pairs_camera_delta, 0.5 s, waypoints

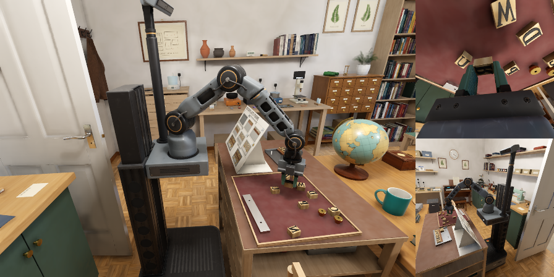R 341 180 834, 4 93 37, 88 14 -45, 33. Base. Camera 574, -3 -93 -38

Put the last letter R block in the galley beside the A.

position x=+43 y=-44 z=+100 rotation rx=+2.4 ry=+47.9 rz=+19.1 grip=-6 | base forward=+0 left=+0 turn_left=+0.0
